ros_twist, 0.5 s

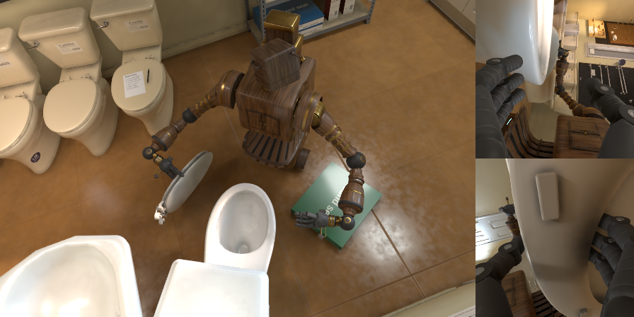R 537 -366 379, 13 92 -38, -6 -37 -93, 73, tips 0 -43 145, 23 53 147, 0 48 147, -23 44 147. L 520 343 433, 26 -96 -9, 2 -8 100, 75, tips 0 47 145, 23 -45 147, 0 -45 147, -23 -45 147. Camera 1054 462 2027, -39 -30 -87, -43 90 -12

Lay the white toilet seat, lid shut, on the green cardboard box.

right_twist: {linear: {x: -0.015, y: -0.007, z: 0.112}, angular: {x: 0.49, y: -0.06, z: 0.04}}
right_gripper: {position: 0.058}
right_thumb: {thumb_x: 0.000, thumb_y: 0.000, thumb_z: 0.000}
right_index: {index_x: 0.000, index_y: 0.000, index_z: 0.000}
right_middle: {middle_x: 0.000, middle_y: 0.000, middle_z: 0.000}
right_ring: {ring_x: 0.000, ring_y: 0.000, ring_z: 0.000}
left_twist: {linear: {x: 0.000, y: 0.000, z: 0.000}, angular: {x: 0.00, y: 0.00, z: 0.00}}
left_gripper: {position: 0.075}
left_thumb: {thumb_x: 0.000, thumb_y: 0.000, thumb_z: 0.000}
left_index: {index_x: 0.000, index_y: 0.000, index_z: 0.000}
left_middle: {middle_x: 0.000, middle_y: 0.000, middle_z: 0.000}
left_ring: {ring_x: 0.000, ring_y: 0.000, ring_z: 0.000}
